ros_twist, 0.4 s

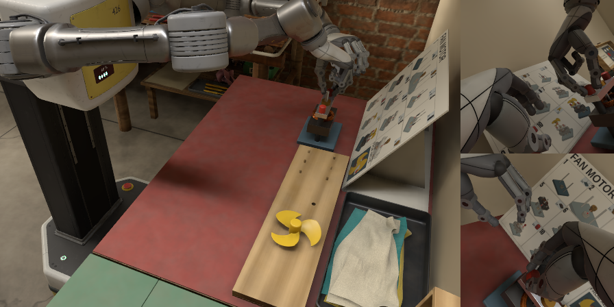R 660 210 124, 0 0 -100, 93 38 0, 9, tips 16 37 135, 26 61 136, 7 63 135, -11 46 60. L 690 326 119, 45 -58 -69, -54 43 -72, 39, tips 14 -23 134, 25 -79 136, 7 -79 135, -11 -80 132. Base. Camera 785 -778 677, -30 72 -63, 92 39 1

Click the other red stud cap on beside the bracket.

right_twist: {linear: {x: 0.000, y: -0.002, z: 0.001}, angular: {x: 0.00, y: 0.00, z: 0.00}}
right_gripper: {position: 0.013}
right_thumb: {thumb_x: -0.001, thumb_y: -0.007, thumb_z: -0.001}
right_index: {index_x: 0.000, index_y: 0.007, index_z: -0.002}
right_middle: {middle_x: 0.000, middle_y: 0.009, middle_z: 0.001}
right_ring: {ring_x: 0.000, ring_y: 0.000, ring_z: 0.000}
left_twist: {linear: {x: 0.000, y: 0.000, z: 0.000}, angular: {x: 0.00, y: 0.00, z: 0.00}}
left_gripper: {position: 0.039}
left_thumb: {thumb_x: 0.000, thumb_y: 0.000, thumb_z: 0.000}
left_index: {index_x: 0.000, index_y: 0.000, index_z: 0.000}
left_middle: {middle_x: 0.000, middle_y: 0.000, middle_z: 0.000}
left_ring: {ring_x: 0.000, ring_y: 0.000, ring_z: 0.000}
cmd_vel: {linear: {x: 0.000, y: 0.000}, angular: {z: 0.000}}
